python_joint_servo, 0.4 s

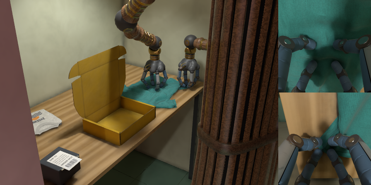R joints 64 17 -82 87 17 -89 35, 578 -228 20, 1 1 -100, 96 -29 0, 22, tips 0 -21 178, 23 0 180, 0 21 179, -21 0 179. L joints 8 55 -102 56 65 -62 -46, 666 -35 18, 0 0 -100, 25 97 0, 58, tips 0 39 177, 39 -1 177, 1 -39 178, -38 -1 177. Torso joints 595. Base. Camera -875 864 829, 80 -41 -43, -46 -89 -1
right.servo_j([1.112, 0.300, -1.436, 1.521, 0.301, -1.553, 0.610])
right.gripper.move(0.022)
right.move_thumb(0.000, -0.021, 0.178)
right.move_index(0.023, 0.000, 0.180)
right.move_middle(0.000, 0.021, 0.179)
right.move_ring(-0.021, 0.000, 0.179)
left.servo_j([0.140, 0.958, -1.779, 0.981, 1.126, -1.088, -0.806])
left.gripper.move(0.058)
left.move_thumb(0.000, 0.039, 0.177)
left.move_index(0.039, -0.001, 0.177)
left.move_middle(0.001, -0.039, 0.178)
left.move_ring(-0.038, -0.001, 0.177)
torso.move(0.595)
base.move(0.000, 0.000, 0.000)

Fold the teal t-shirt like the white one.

right.servo_j([1.140, 0.294, -1.446, 1.520, 0.288, -1.557, 0.592])
right.gripper.move(0.023)
right.move_thumb(0.000, -0.022, 0.179)
right.move_index(0.020, -0.001, 0.179)
right.move_middle(-0.001, 0.022, 0.180)
left.servo_j([0.146, 0.956, -1.781, 0.978, 1.113, -1.086, -0.778])
left.gripper.move(0.060)
left.move_thumb(0.000, 0.040, 0.178)
left.move_index(0.041, 0.000, 0.178)
left.move_middle(0.000, -0.039, 0.178)
left.move_ring(-0.041, 0.000, 0.178)
